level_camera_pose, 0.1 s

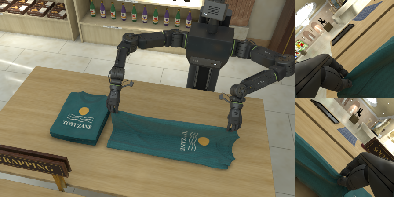R -156 1093 980, -3 99 -11, -19 -11 -97, 0, tips 13 32 105, 18 43 106, 2 41 105, -11 38 102, -23 40 92. L 428 1092 865, -2 99 -10, 20 10 98, 0, tips 13 -31 105, 18 -44 106, 1 -42 106, -11 -38 102, -23 -40 92. Base. Camera 2055, 1 71 70, 100 -1 0
R461773495497599489481489403000t500500500i500500500m500500500r500500500l500500500 L607773466498599490520510598000t500500500i500500500m500500500r500500500l500500500 B500500500

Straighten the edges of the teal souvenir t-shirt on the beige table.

R460768490497599487481487403000t504537479i497477488m503491495l500501500 L606768461498599487519513597000t505462478i497521490m503511494r500499500l500499500
